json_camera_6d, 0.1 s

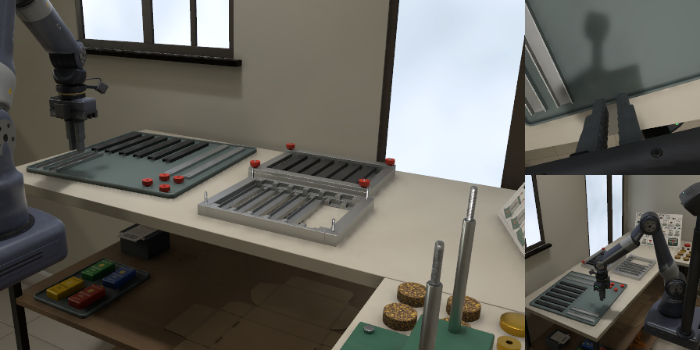R -465 -74 1368, -1 95 30, 90 14 -40, 13. Base. Camera 445, 1 -95 -31
{"arm": {"position": [-0.465, -0.074, 1.368], "rotation": [0.427, -0.272, 0.863, 0.904, 0.136, -0.404], "gripper": 0.013}, "base": [0.000, 0.000, 0.000]}

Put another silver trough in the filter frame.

{"arm": {"position": [-0.511, -0.083, 1.393], "rotation": [0.420, -0.273, 0.865, 0.907, 0.134, -0.398], "gripper": 0.013}, "base": [0.000, 0.000, 0.000]}
